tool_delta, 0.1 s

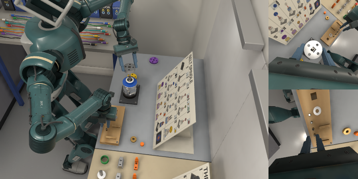R -126 1037 671, -1 100 0, 99 1 -12, 19. L -14 897 920, 19 87 -46, -93 0 -37, 57. Base. Camera 1103, 1 76 65, 100 -1 0

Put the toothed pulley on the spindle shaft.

R500500500 L501500506500500500489 B500500500
